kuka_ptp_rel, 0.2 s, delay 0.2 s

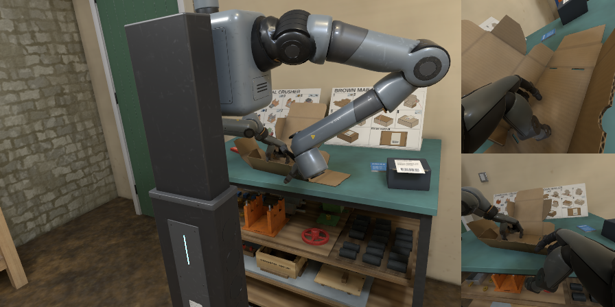R joints 36 73 -113 137 121 63 -16, 275 -123 63, 27 66 -70, 96 -21 16, 37, tips 17 10 124, 27 83 125, 6 44 75, -13 40 67. L joints 22 38 -62 102 24 -44 23, 479 26 18, 0 -1 -100, -69 72 -1, 36, tips 16 -8 123, 26 -78 125, 6 -44 73, -13 -40 65. Torso joints 760. Base. Camera -665 -506 482, 79 53 -30, 53 -84 -10

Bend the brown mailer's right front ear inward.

R: PTP_REL {A1 -0.36, A2 -1.08, A3 0.25, A4 -1.75, A5 -0.58, A6 0.08, A7 0.79}
R: GRIP(37.1)
L: PTP_REL {A1 -0.09, A2 0.02, A3 0.00, A4 0.08, A5 -0.14, A6 0.01, A7 0.05}
L: GRIP(33.2)
